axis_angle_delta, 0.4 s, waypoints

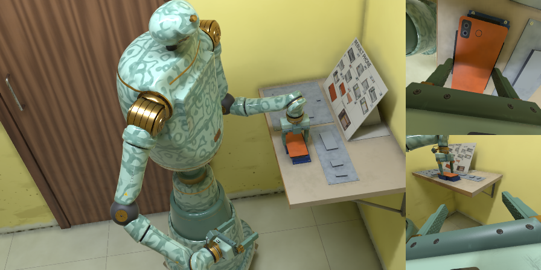R 323 -270 912, 46 88 -7, 87 -43 24, 110. L 374 243 865, 0 0 -100, 89 45 0, 79. Base. Camera 741 -1170 2285, -36 64 -68, 92 37 -14

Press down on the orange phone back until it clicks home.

right position: 0.0 0.0 0.0
left position: -0.1 0.1 1.0; gripper: 3.9
base: 0.0 0.0 0.0
